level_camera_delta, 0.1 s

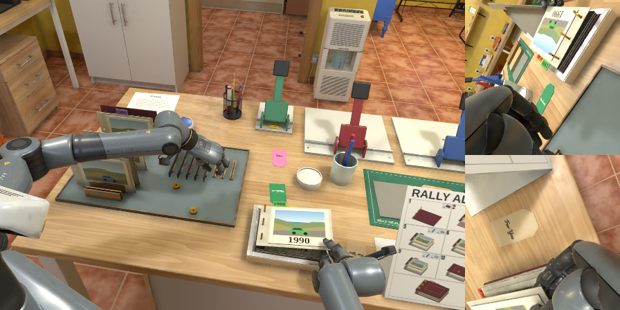R 269 780 541, -23 24 94, 22 96 -19, 10, tips 17 33 123, 25 61 125, 6 60 124, -14 43 57. L -39 762 810, 12 93 35, -97 4 23, 13, tips 16 -32 124, 25 -62 125, 6 -61 125, -13 -41 66. Base. Camera 870, 2 65 76, 100 -3 0

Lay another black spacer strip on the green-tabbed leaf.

R498512489491502502501t500499500i500500500m500500500r500499500 L469523526499495498499t500500500i500501500m500500500r500500500 B500500500
